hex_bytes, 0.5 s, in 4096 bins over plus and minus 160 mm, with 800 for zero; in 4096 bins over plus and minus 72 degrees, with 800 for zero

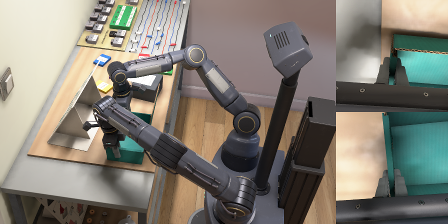R -93 1268 1386, 19 98 -2, -13 1 -99, 8. L -120 1271 1177, 18 98 -4, 13 2 99, 8. Base. Camera 1330, 4 67 75, 100 -6 0

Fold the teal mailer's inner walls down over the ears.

7F980481E800800800FFF80C80081E800800800B4E800800800
